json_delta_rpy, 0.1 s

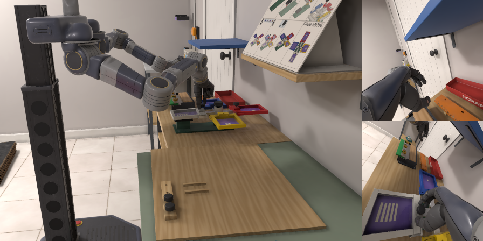R 538 -17 109, 0 -1 -100, 45 89 -1, 30, tips 15 24 124, 24 69 125, 6 69 125, -10 41 64, -22 39 58. L 562 433 158, 60 28 -75, -28 -80 -53, 33, tips 15 -23 124, 24 -71 125, 7 -71 125, -10 -41 66, -21 -39 60. Base. Camera 228 -1477 517, 14 94 -31, 99 -16 -2

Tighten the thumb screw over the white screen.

{"right": {"position": {"x": -0.5, "y": -0.3, "z": 0.5}, "rotation": {"roll": 0.1, "pitch": -0.1, "yaw": 10.7}}}
